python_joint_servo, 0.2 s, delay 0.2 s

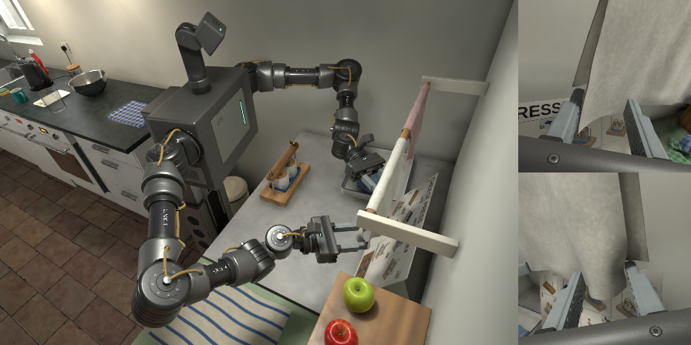R joints 86 62 -118 125 30 -32 -104, 600 -240 349, 88 45 -11, 45 -89 -8, 44. L joints 87 22 -114 106 23 -39 -92, 635 -51 346, 72 -68 -11, -68 -73 8, 44. Torso joints 817. Base. Camera 643 -747 1026, -38 65 -66, 91 39 -14
right.servo_j([1.497, 1.080, -2.060, 2.181, 0.531, -0.562, -1.816])
right.gripper.move(0.044)
left.servo_j([1.516, 0.385, -1.998, 1.843, 0.409, -0.682, -1.611])
left.gripper.move(0.044)
torso.move(0.817)
base.move(0.000, 0.000, 0.000)

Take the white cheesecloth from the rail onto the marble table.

right.servo_j([1.500, 1.100, -2.061, 2.175, 0.520, -0.538, -1.807])
right.gripper.move(0.024)
left.servo_j([1.516, 0.403, -2.001, 1.848, 0.411, -0.668, -1.613])
left.gripper.move(0.021)
